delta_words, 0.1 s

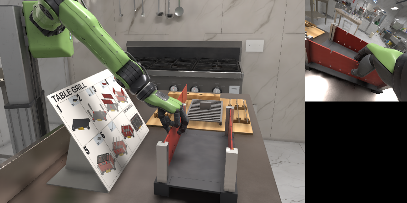R 61 336 777, 17 98 7, 93 -13 -34, 20, tips 15 29 125, 24 65 125, 7 65 125, -10 40 66. Base. Camera 1318, -1 30 95, 100 2 0

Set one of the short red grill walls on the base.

R right 1 up 14 near 1 open 1t500500500i500500500m500500500r500500499 B500500500
